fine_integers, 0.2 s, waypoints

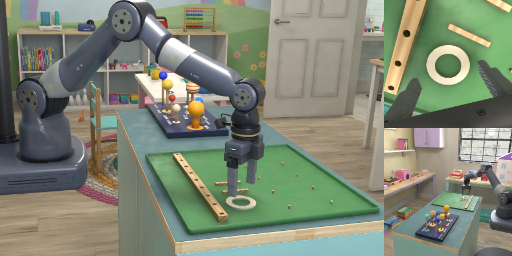R 520 -375 54, 0 0 -100, 74 67 0, 86. Base. Camera 104 -1400 523, 26 92 -29, 97 -26 3
52023,-37461,5387,12805,28667,21,8556,0,0,0

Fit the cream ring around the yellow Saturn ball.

52054,-37400,4519,12808,28671,27,8555,2,6,1
